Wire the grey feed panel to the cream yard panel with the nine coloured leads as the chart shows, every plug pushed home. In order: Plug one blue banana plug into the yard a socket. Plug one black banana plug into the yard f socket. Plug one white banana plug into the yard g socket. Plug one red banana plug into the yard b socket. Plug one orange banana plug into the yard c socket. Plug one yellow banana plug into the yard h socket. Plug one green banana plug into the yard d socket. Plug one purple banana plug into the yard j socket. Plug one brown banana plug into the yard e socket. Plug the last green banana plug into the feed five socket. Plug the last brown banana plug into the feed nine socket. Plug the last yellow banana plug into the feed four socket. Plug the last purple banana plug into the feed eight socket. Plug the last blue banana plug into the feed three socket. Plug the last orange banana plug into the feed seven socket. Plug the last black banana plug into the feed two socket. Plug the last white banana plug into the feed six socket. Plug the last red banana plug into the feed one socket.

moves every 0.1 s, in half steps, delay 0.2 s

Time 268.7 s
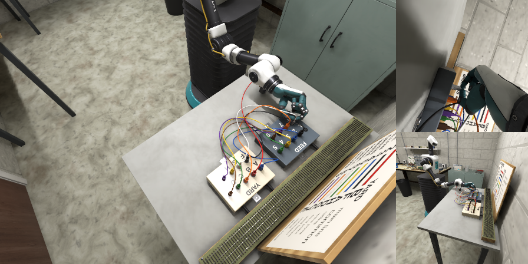C561 R578656342501526403599485497000t515538606i519553608m507545563r489543556l478542551e521666457

hold
R499510502
R501502503
R501496503
R501492503
R501490503
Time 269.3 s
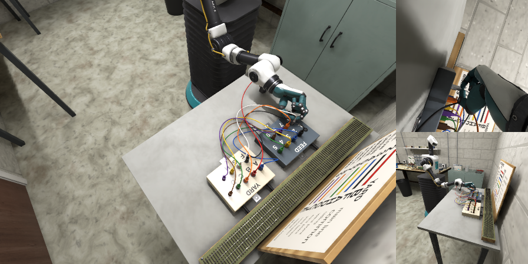C561 R578656342501527404599486497000t516538606i519552608m507545563r489543556l478542551e521666456

hold
R501492503t503509495i502491495
Rt502506497i501494497
Rt502508496i501493496
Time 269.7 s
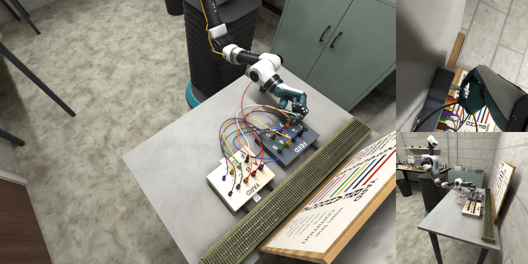C561 R579656342501528404599486497000t517538606i519552608m507545563r489543556l478542551e521666456

Rt502507497i501495497m500500501r500500501l500500501
R500498504t501502498i500500498m500500502r500499502l501498502
Rt501497500i499507499m500500506r500499505l501499505
R500496504t501495501i499508500m500499506r500498505l501498504
R500488511503502499500t501494501i499508501r500499504l500499503
R499478523508502497500t500496500i499504501m499500503l500500502
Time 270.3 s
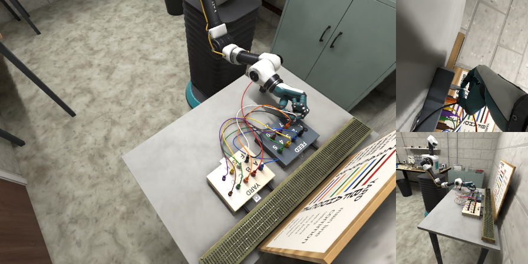C561 R578655342501527404599486497001t517535606i518558607m507545568r490542560l478540555e521666457

R496470546521506491500t500499499i500501500r500500502l500500502
R492468570539510484500m500500502r500500502
R489474587554514479500m500500502r500500502l500500502
R487482592559516477500m500500502r500500502
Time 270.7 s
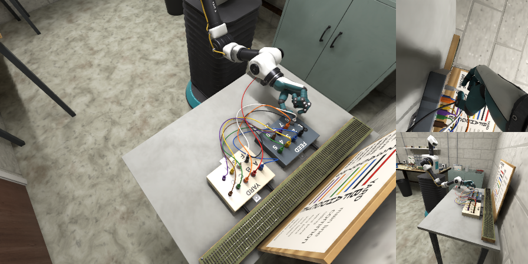C561 R578652350499540408598481491006t518532606i518562608m506544571r490541563l478540557e522667459

R485492593562518476500m500500502l501500501
R484498595562518476500m500500502
R484504595564516477500r500499501l501499501
R484508595564516477500m500500501
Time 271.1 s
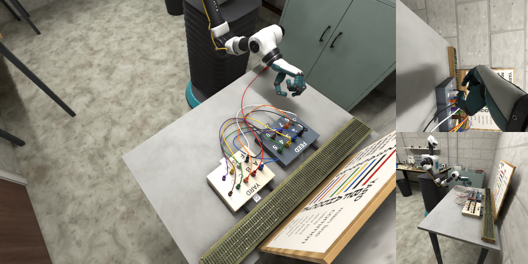C561 R575651369499573432592473471005t518532606i518562608m506544573r490541565l478540559e526668463

R485512593562516476500
R485514593562516476500
R485518591562516476500
R485522591564516477500
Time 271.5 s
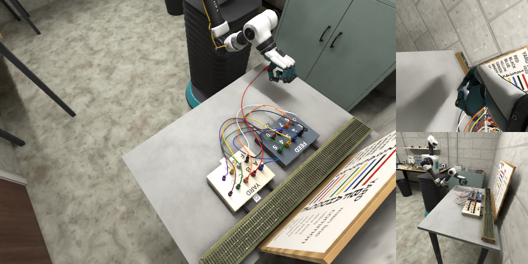C561 R572655388508594466583475451005t518532606i518562608m506544574r490540566l479539560e524670465

R483526591564516477500
R483530591562514476500
R485532583559514477500
R487534573552512479500
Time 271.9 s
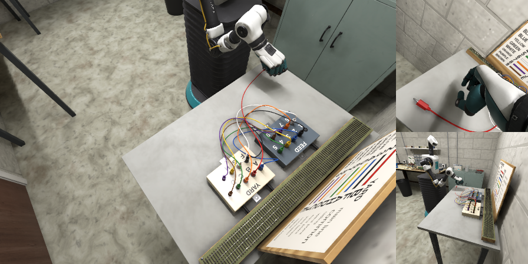C561 R569660407522597505574487434005t518532606i518562608m506544574r490540566l479539560e514674467

R491534557541510485500
R494536541526506489500
R498528525515502495500
R499516513
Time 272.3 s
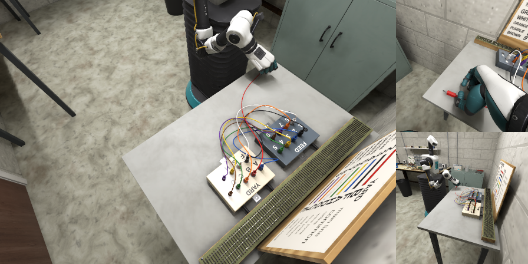C561 R567667419534589529568499427005t518532606i518562608m506544574r490540566l479539560e500677471

hold
hold
hold
hold
